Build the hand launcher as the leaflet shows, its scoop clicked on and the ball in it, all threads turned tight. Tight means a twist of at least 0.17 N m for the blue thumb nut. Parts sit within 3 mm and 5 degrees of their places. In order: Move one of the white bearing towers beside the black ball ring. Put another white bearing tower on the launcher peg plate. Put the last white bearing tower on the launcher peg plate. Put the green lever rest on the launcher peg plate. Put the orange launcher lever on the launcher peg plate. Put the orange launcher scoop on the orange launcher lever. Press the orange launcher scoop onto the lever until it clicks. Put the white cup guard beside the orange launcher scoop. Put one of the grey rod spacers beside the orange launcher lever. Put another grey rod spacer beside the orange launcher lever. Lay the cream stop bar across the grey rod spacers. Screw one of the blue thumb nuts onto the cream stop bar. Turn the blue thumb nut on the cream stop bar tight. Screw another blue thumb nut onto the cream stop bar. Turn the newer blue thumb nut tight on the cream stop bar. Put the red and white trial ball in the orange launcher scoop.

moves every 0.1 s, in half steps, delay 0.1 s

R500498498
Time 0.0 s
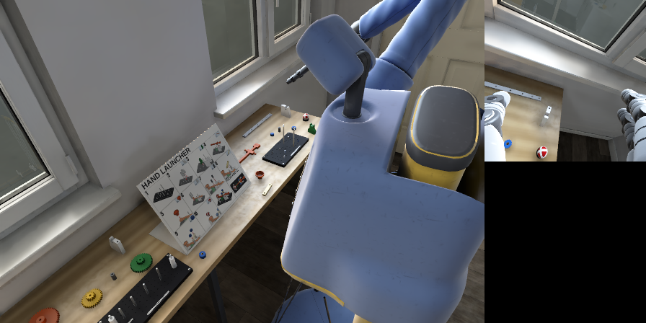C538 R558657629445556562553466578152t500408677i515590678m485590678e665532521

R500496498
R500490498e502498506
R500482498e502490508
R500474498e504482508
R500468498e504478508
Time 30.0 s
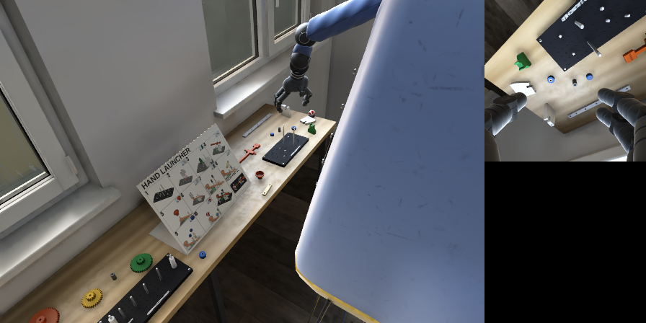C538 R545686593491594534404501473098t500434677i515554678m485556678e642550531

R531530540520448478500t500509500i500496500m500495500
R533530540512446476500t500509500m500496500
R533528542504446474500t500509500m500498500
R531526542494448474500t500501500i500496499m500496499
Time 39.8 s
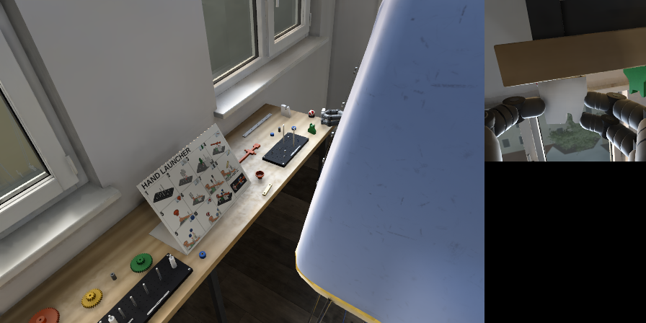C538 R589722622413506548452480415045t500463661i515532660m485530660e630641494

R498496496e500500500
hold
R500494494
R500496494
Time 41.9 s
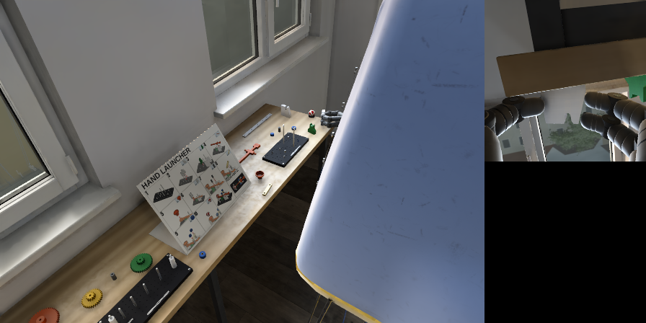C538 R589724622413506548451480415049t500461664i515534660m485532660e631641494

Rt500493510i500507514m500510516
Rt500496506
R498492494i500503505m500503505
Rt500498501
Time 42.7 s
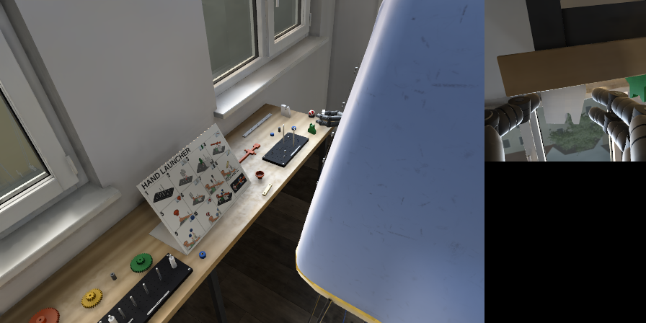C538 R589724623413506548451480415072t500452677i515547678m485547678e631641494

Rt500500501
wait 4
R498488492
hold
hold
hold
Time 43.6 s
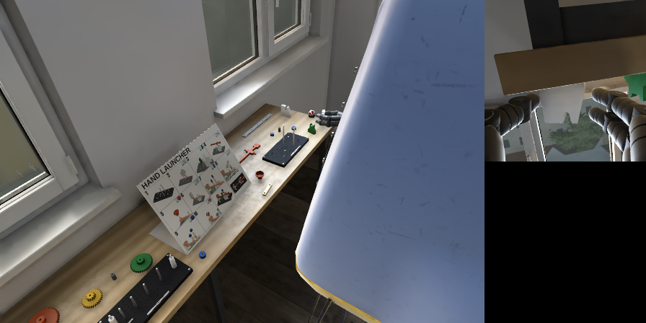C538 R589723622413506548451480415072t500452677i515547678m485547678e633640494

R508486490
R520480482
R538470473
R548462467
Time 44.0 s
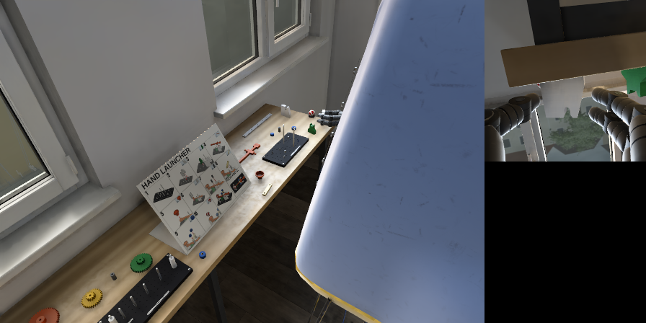C538 R591722621413506549451480415072t500452677i515547678m485547678e637639493

R532460478
R508466490
R496478496
hold
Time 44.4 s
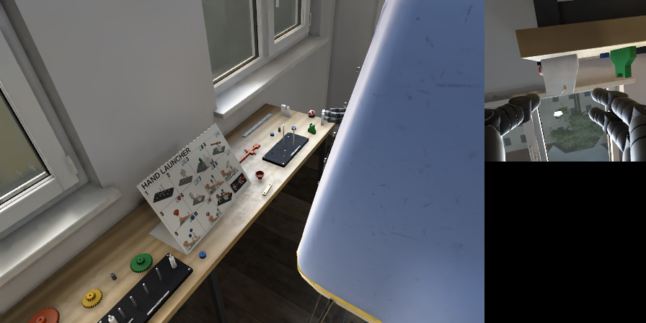C538 R598716617413506549451480415072t500452677i515547678m485547678e652630492

hold
R500492496
Rt500499500
Rt500493502i500506502m500506502
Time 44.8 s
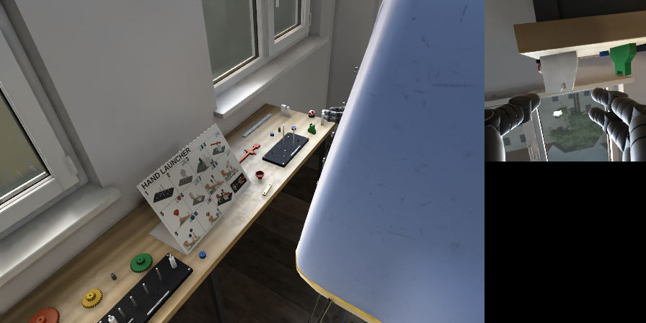C538 R598716617413506549451480415072t500452677i515547678m485547678e652630492

Rt500482504i500520503m500517503
Rt500466502i500529502m500532502
Rt500465498i500536498m500532499
Rt500475496m500522498
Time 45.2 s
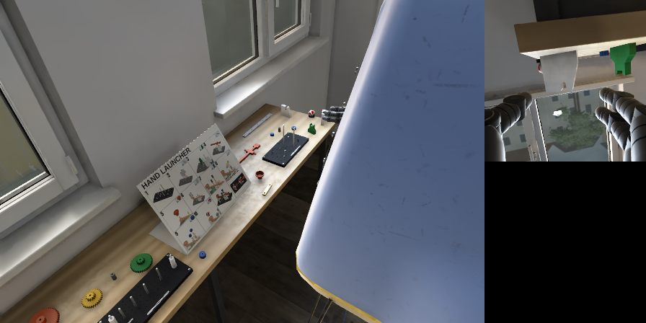C538 R598716617413506549451480415107t500434681i515565682m485563681e652630492

Rt500488497i500514497m500515497
Rt500495498
hold
R498490498500500498500t500503499i500497499m500497499
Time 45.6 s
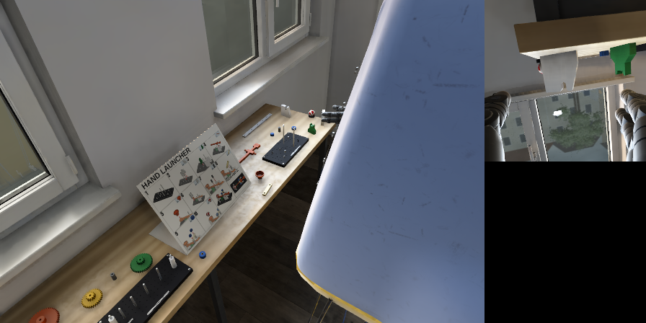C538 R598716617413506549451480415152t500409677i515590679m485589679e652630492

R490482502498500492500t500512500i500489500m500488500
R484474504494502484500t500512500i500489500
R482470504492502480500t500511500i500489500m500489500
R482470504490502478500t500507500i500490500m500490500
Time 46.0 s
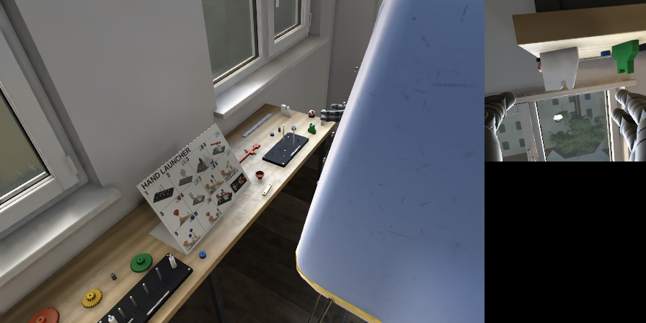C538 R596714618414512549449481416138t500419677i515580679m485580679e659619497

R480472504488502476500t500506500i500490500m500490500
R476470508488502472500t500505500i500490500m500490500
R472470510485504466500t500506500i500490500m500490500
R470468512485504464500t500507500i500490500m500489500
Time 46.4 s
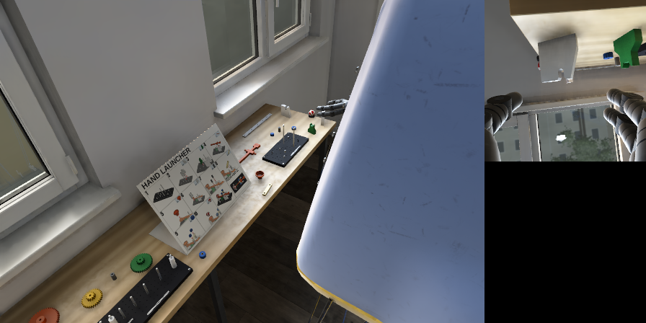C538 R592709620419530550444484419118t500427677i515568679m485568679e667592508

R464468515483504462500t500508500i500490500m500489500
R456468519481506458500t500508500i500489500m500489500
R452470523483508456500t500508500i500489500m500489500
R450476523485506460500t500508500i500489500m500489500
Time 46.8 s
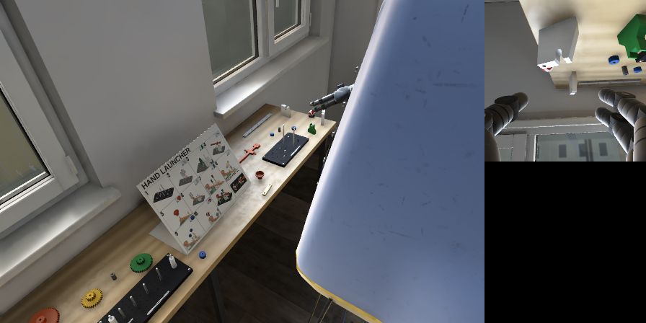C538 R584704625434557549436492423097t500436677i515556679m485555679e666567516

R448480525485506464500t500509500i500489500m500488500
R444482531486506470500t500509500i500488500m500488500
R439488533484504478500t500509500i500488500m500488500
R433492537484502484500t500511500i500487500m500487500
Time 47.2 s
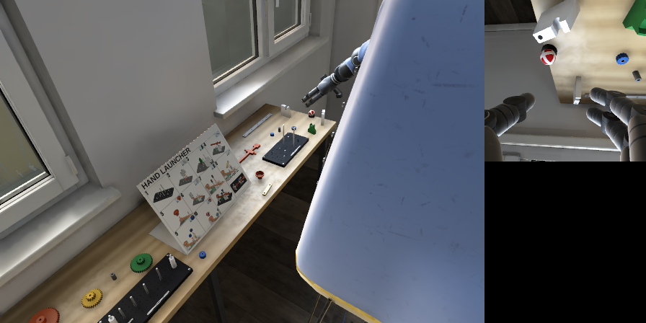C538 R575701630451574546432501426076t500445677i515545679m485543679e662565519

R437496535484502486500t500512500i500487500m500488500e422594517
R444496531484502486500t500512499i500494499m500494499e410594519
R450500525484502486500t500512499i500495499m500496499e396584524
R450498525484502486500t500512500e380574526
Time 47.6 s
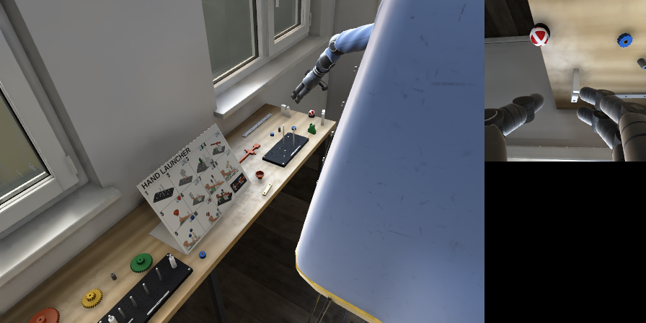C538 R560701639462585536432500427046t500460677i515529678m485528678e648581523

R454502521484502486500t500501500i500497500m500497500e368560528
R460504519486504486500t500500501i500500501m500500501e366542528
R464504517488504484500t500501500i500501500m500501500e358530526
R466506513488502484500t500506499i500498499m500499499e350516526
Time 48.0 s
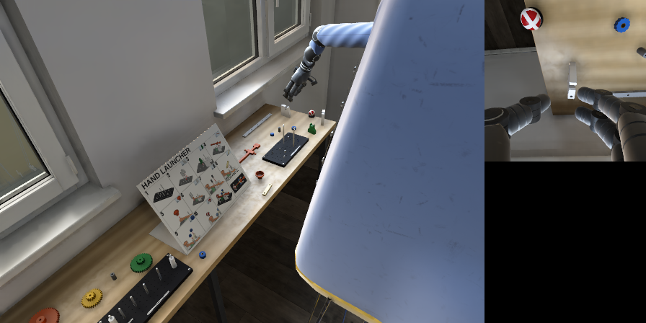C538 R551701644471592526431498428036t500467677i515526678m485526678e626592528

R468514506490502486500t500505500i500499500m500499500e354504522
R476520504494502488500t500502500i500497500m500498500
R488514500t500501500i500500501m500500501
Rt500501500
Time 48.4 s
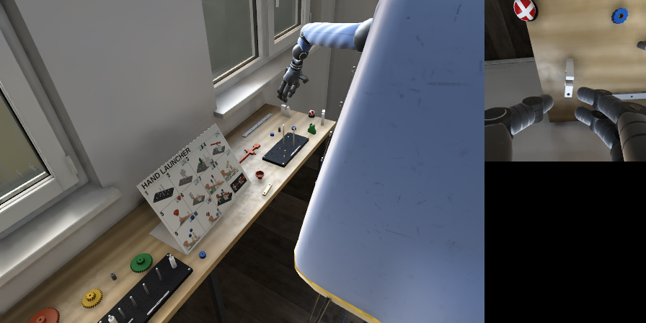C538 R544704647480596518431500428031t500472677i515525678m485525678e601593532

Ri500501500m500501500
hold
hold
R498524488500500500500
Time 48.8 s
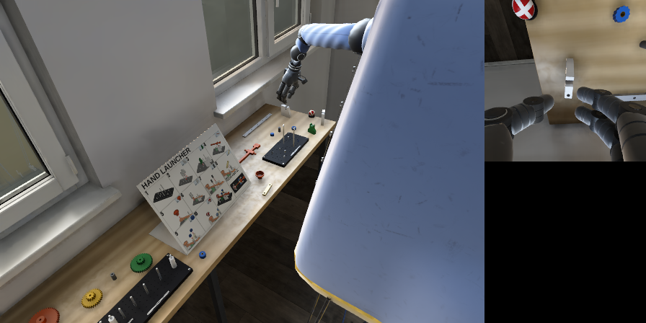C538 R544705648481596519431500428030t500472676i515526678m485526678e599593532

R496548484
R496550486500500500500
R500538490t500504500i500496500m500496500
R502522492500500500500t500505500i500495500m500495500
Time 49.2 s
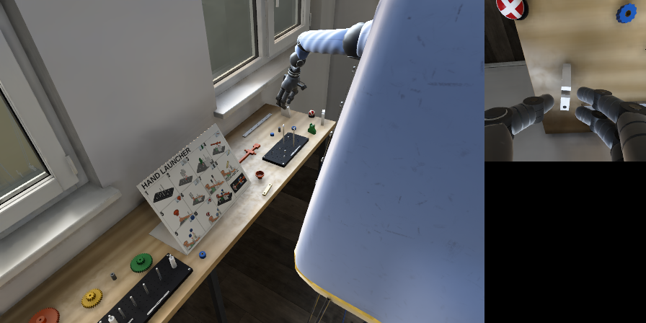C538 R543714646481597518431500428030t500472677i515526678m485526678e593596531

R502510490t500505500i500495500m500495500
R502500488t500505500i500495500m500495500
Rt500505500i500495500m500495500
R504492488t500505500i500495500m500495500
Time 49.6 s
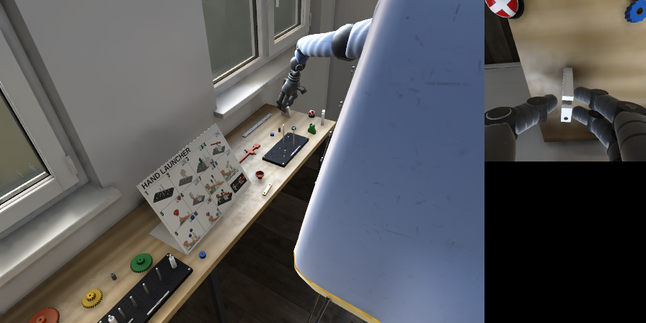C538 R543719647481597517431499428020t500478676i515520678m485521678e585596531

Rt500505500i500495500m500495500
Rt500505500i500495500m500495500
Rt500504499i500497499m500497499
Rt500512495i500490496m500490496
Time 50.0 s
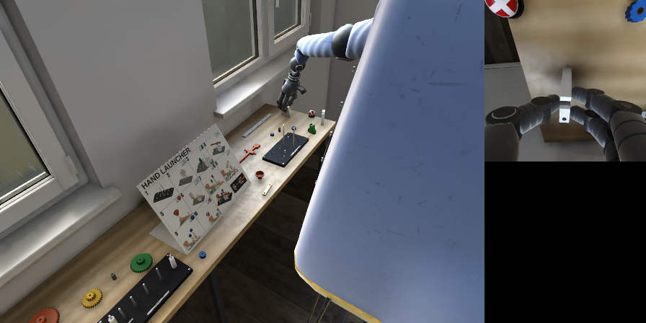C538 R543719647481597517431500428011t500483677i515516679m485516679e585596531

R502490486t500521489i500483492m500483492
R502486486t500524487i500481491m500481491
R504484488i500480491m500481491
R502478488t500523489
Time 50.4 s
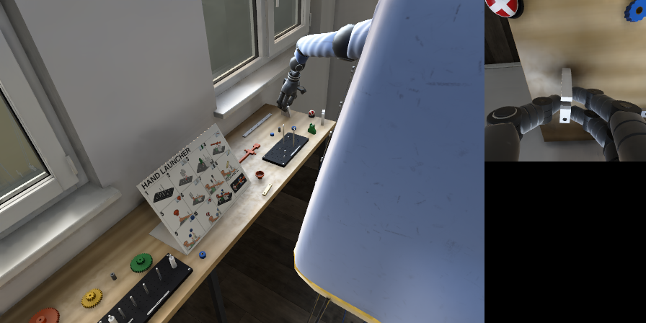C538 R543718647482597518431500428007t500485676i515515678m485515678e587596531

R500472488
R504478488m500481492
R502488488
hold
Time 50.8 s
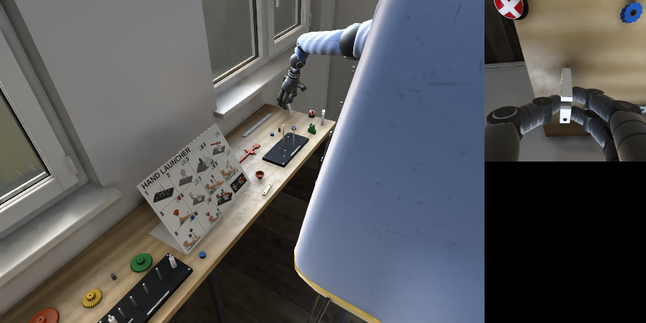C538 R544714647482597518431500428007t500485676i515515678m485515678e592596531

hold
R502486490
R502476484500498500500
R504462472504484496500
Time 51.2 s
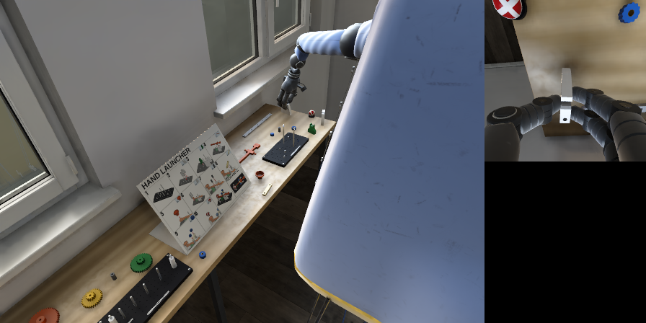C538 R543714646482597518431500428007t500485676i515515678m485515678e593596531

R503450458506470492500e566500495
R505446448508464490500
R503448444510460490500
R503450440512456488500
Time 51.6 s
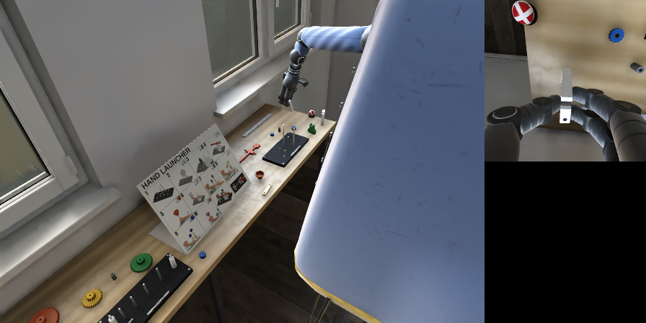C538 R544707640483597518442506418007t500485676i515515678m485515678e612595530

R501452432514454486500
R503454424516452484500
R503458418516450484500
R503464412512448484500
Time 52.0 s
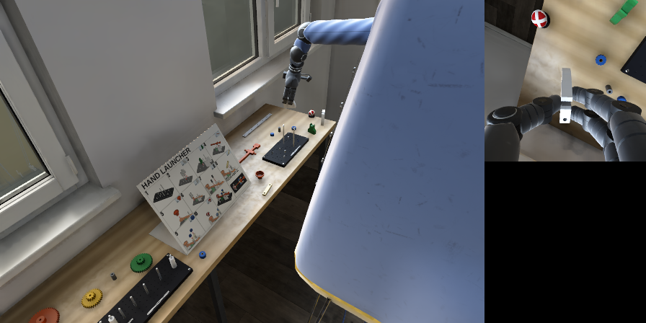C538 R545696624487596525478522405007t500485676i515515678m485515678e632587528

R505470410504446486500
R505476414494446486500
R505478418482448490500
R503480420474448492500
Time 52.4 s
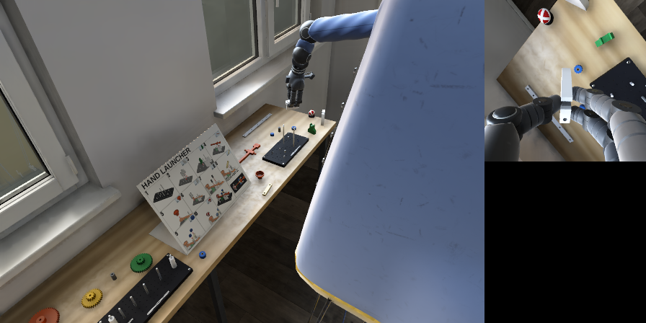C538 R546689605488596525520527406007t500485676i515515678m485515678e644577526

R505480424472448494500
R503482424470450498500
R505482424468450500500
R503480428470452502500
